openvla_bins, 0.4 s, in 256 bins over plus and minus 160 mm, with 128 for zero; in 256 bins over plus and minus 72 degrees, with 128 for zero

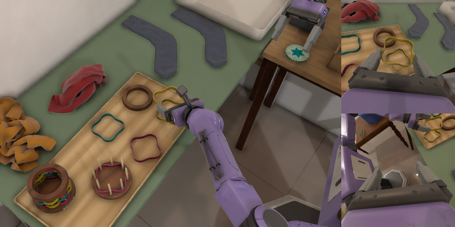R 356 -214 1031, -44 88 15, -69 -44 58, 94. L 9 -32 1115, -42 -29 86, 88 -36 30, 85. Camera 1796, 4 -58 -82

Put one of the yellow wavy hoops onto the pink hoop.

128 128 128 128 128 128 255 90 165 78 128 121 118 211
